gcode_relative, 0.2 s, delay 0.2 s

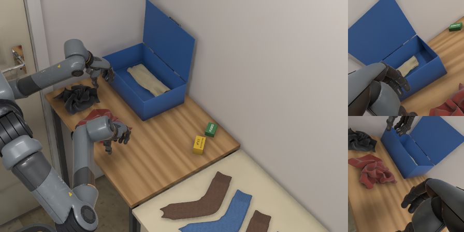R 442 -97 945, 2 0 -100, 82 57 2, 44, tips 17 13 124, 26 74 125, 6 74 124, -15 75 121. L 538 185 989, 0 0 -100, -99 -15 0, 40, tips 17 -19 123, 26 -75 124, 6 -75 125, -15 -76 121. Base. Camera -69 -1134 2242, 42 57 -70, 84 -54 7

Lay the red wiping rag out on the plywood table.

T1 G91 G1 X0.2 Y12.8 Z-1.0 A-0.4 B0.6 C0.8 S40.1
T1 M100 (thumb) -0.5 2.9 -0.5
T2 G91 G1 X-13.0 Y-5.0 Z-2.3 A0.1 B0.2 C0.2 S40.3
